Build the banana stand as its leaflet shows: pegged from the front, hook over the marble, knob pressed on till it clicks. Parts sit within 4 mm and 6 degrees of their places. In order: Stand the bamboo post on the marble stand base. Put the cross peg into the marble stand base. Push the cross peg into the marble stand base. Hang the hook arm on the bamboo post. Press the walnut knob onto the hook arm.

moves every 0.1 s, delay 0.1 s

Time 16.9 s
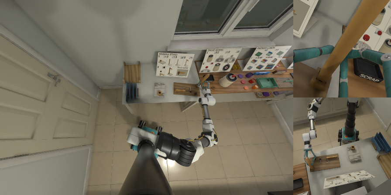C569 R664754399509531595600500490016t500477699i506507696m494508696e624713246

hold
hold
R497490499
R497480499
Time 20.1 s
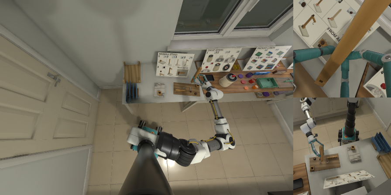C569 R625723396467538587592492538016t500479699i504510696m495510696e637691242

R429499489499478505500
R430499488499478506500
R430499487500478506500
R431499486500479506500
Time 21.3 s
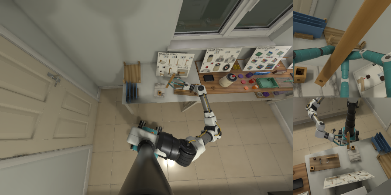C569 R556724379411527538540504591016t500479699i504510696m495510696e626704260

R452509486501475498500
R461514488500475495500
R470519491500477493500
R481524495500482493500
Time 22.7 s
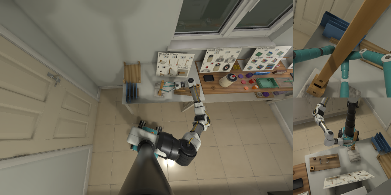C569 R540738372406535502503502600016t500479699i504510696m495510696e614706278

R500509500
R499509499
R499511499
R499514499
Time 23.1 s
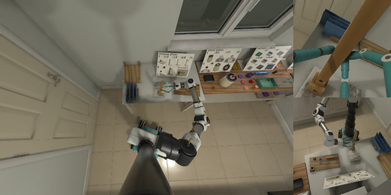C569 R540741372406535503503502600016t500479699i504510696m495510696e613708278

R499517499
R499519499
R499519499
R498517499
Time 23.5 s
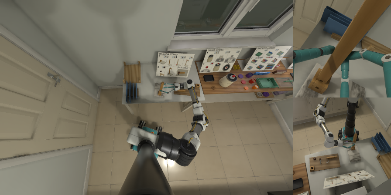C569 R540747372406535503503502600016t500479699i504510696m495510696e611709278

R498511499
hold
hold
hold
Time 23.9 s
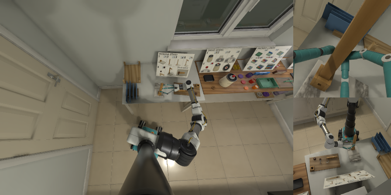C569 R540751372406534503503502600016t500479699i505510696m496510696e610710279

Rt500512497i493493497m506493497
Rt500499500i499500500m500499500
Ri501500500m499500500
Rt500499500i501500500m498500500
Rt500499500i502501500m498501500
Rt500498500i502501500m498501500
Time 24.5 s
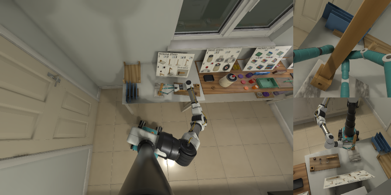C569 R540751372406535503504502600020t500476699i506511696m494511696e610710279

R499499500t500491500i515505502m485505502
Rt500488500i519506503m481506503
Rt500493500i517504502m483504502
Rt500499500
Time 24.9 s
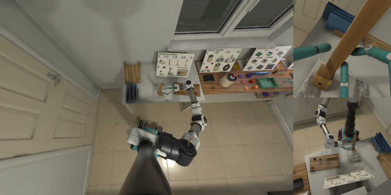C569 R540751372406535503504502600047t500465699i522516699m478516699e610710279

Rt500502500i504500501m496500501
hold
R504497499
R513494500e505493502
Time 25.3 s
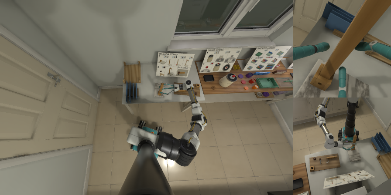C569 R540751372406535503504502600054t500467700i529517700m472517700e610710279

R524490500e509489502
R532486501e510486503
R532486500e508487504
R526488500e506489504
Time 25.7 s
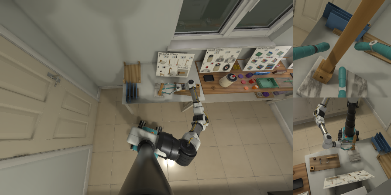C569 R548748372406535503504502600054t500467700i529517700m472517700e613706279

R517492499
hold
hold
hold
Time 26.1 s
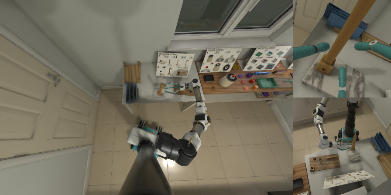C569 R554746372406535503504502600054t500467700i529517700m472517700e614705280

hold
R501499500500500497500t500505500i496497500m504497500
R504499502501500492500t500506499i492495498m508495498
R514501504501499486500t500501500i498499500m502499500
R524502506502499481500t500504499i495497499m504498499
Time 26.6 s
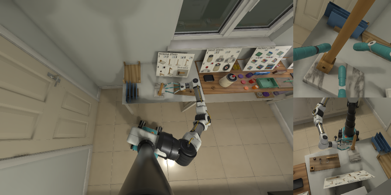C569 R556747373409541503503501600042t500471699i523513699m477513699e615703280

R538505509502498478500t500500501i502501501m498501501
R548506511503498477500
R555507511504497477500
R560506511505497477500
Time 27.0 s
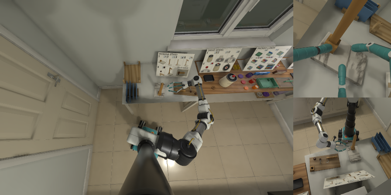C569 R569750376419559502501498600044t500471700i524514700m476514700e617696283

R562505509505497477500
R563503508505497477500e505476509
R563502506505498477500e508477505
R564499505506498477500
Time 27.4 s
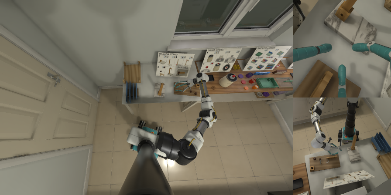C569 R593754380439579504496492600044t500471700i525514700m475514700e619689286

R563498503506498476500
R562497500506498476500
R558497498505498476500
R555497496505498476500
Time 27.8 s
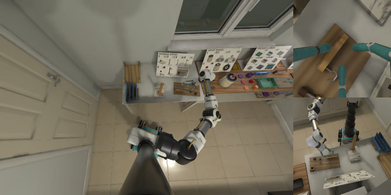C569 R613754381459591508492487599044t500471700i525514700m475514700e623684284

R549499495504497476500
R543502493503497476500
R533510493502496478500
R524516493500496480500
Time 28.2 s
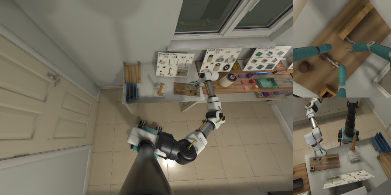C569 R631755380484598511485486598044t500471700i525514700m475514700e627682280

R513519495499496484500e499504497
R506517497499497489500
R501511498
hold
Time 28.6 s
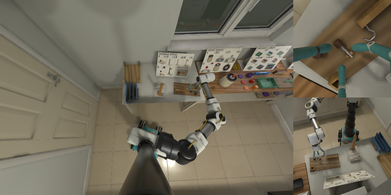C569 R637762378500599510479490597044t500471700i525514700m475514700e626684279

R499501499
hold
hold
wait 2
R498509499t500499500m499501500
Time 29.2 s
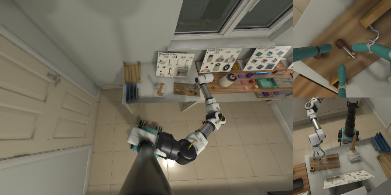C569 R638763378501599510478490597044t500471700i525514700m475514700e626684279

R498521500500501499500t500501500i499500500m501500500
R498534500
R499539500501502500500m501499500
R499534500501501500500
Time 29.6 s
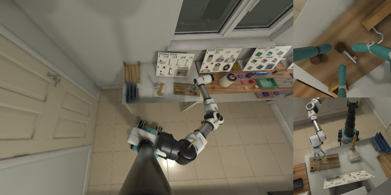C569 R637772378501599510480491597043t500472700i524514700m476514700e624688280

R499526499
hold
R499506499
hold
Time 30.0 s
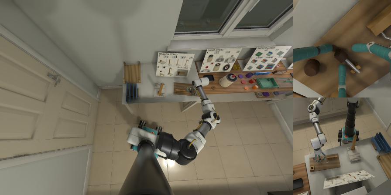C569 R638779378501599511480490597043t500472700i524514700m476514700e622691280

Rt500504500i497498500m503499500
Rt500506500i496497500m504497500
Rt500506500i496497500m504497500
Rt500506500i496497500m504497500
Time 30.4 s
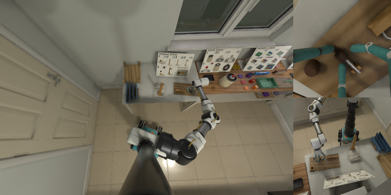C569 R638779378501599511480490597032t500479700i520511700m480511700e622691281

Rt500506500i495497500m505498500
Rt500506500i495498500m505498500
Rt500506500i495498500m505498500
Rt500506500i495497500m504497500
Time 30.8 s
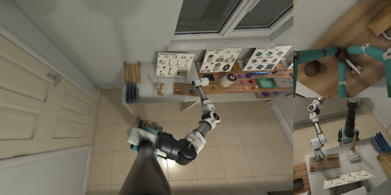C569 R638779378501599511480490597021t500485700i514509700m485510700e622691280

Rt500500499i496497500m500499500
Rt500504498i496498498m505496498
Rt500511496i489494495m514491494
Rt500518494i482490492m521487491
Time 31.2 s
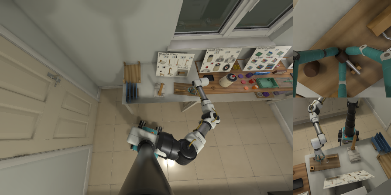C569 R638779378501599511480490597017t500486699i512507699m485509700e622691280

Rt500514495i486492494m517489493
Rt500513496m517488493
Rt500512496
hold
hold
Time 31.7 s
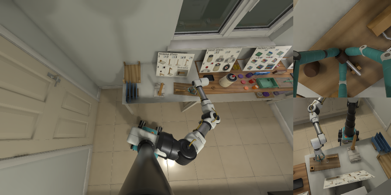C569 R638779378501599511480490597016t500487699i511507699m486510699e622691280

hold
hold
R499498499i486493495m516487493
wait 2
R499489499
R499479499
R499469500
R499465499e508485499
R498468500
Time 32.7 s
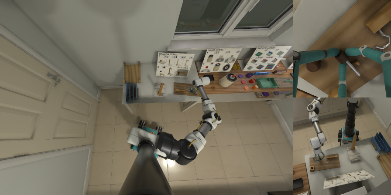C569 R638773378501599511480490597016t500487699i511507699m485509699e624688279

R498474499
R499484499
R499491499
hold
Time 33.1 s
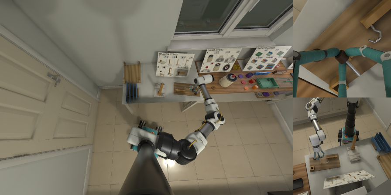C569 R638765379501599511480490597016t500487699i511507699m485509699e626685279

hold
R498493499500496500500
R497488499500491500500
R494483499499485499500
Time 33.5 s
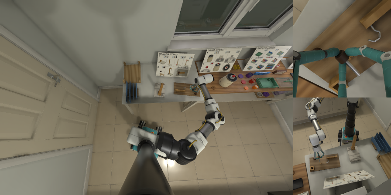C569 R638764378501599511476490597016t500487699i511507699m485509699e626685279

R490483498499481499500
R485486497499478499500i487493495m517486492
R481491495499476499500
R475496494499475500500
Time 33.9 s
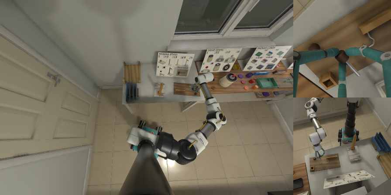C569 R634760378500600510455491589016t500487699i510507699m485509699e627683278

R470499493499475500500
R465502492499475500500
R461504492499475500500t499513496m519487492
R457504491499475500500e500502498
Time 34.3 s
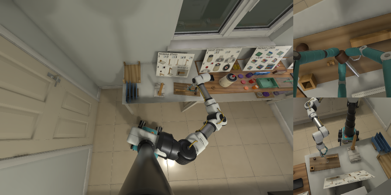C569 R623761375497600508431492572016t500487699i510507699m485509699e628684277

R454504491499475500500t499514496i486492495m520486492
R452503490500475500500t499514495m520486491
R450502490500475500500t499514495i485491494
R448501489500475500500t499515495m521485491
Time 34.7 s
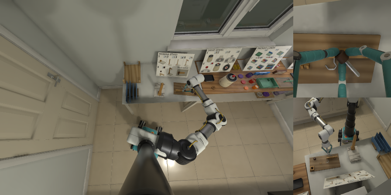C569 R608762372495600507414493550015t500487699i510507699m485509699e628685277

R447500490499475500500t499515495
R447500491499475500500t499515495
R448500491499476500500t499515495
R449500492499476500500t499515495
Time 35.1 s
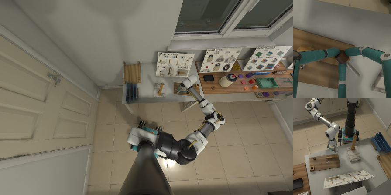C569 R591763369494600505403493524015t500487699i510507699m485509699e625686279

R451500492500475500500e491501512
R454502494500475500500
R457505495500475500500
R461510497500476500500
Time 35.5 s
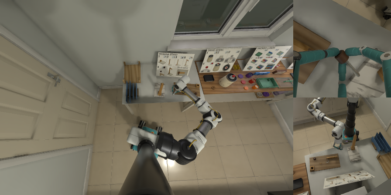C569 R576764367493600503400493496015t500487699i510507699m485509699e622687283

R465516498499478500500
R469521500500484501500
R472524501500490501500
R480519501
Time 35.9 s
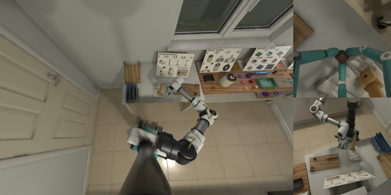C569 R566770367492600501403493475015t500487699i510507699m485509699e617691287

R486513501
R493506500t499515495i486491495m521486491
hold
hold
